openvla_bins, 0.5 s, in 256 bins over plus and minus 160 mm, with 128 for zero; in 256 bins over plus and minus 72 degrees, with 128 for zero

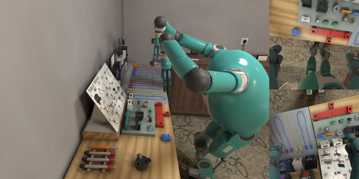R 152 -206 1210, -2 88 47, -23 45 -86, 126, tips 0 -75 146, 12 74 147, -12 74 147. L 166 -40 993, 5 86 51, -2 -51 86, 126, tips 0 75 145, 12 -74 147, -12 -74 147. Base. Camera 747, 1 -88 -47

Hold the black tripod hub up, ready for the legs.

128 128 128 128 128 128 255 128 128 128 128 128 128 128 128 128 100 144 197 122 108 122 255 128 128 128 128 128 128 128 128 128 128 128 128
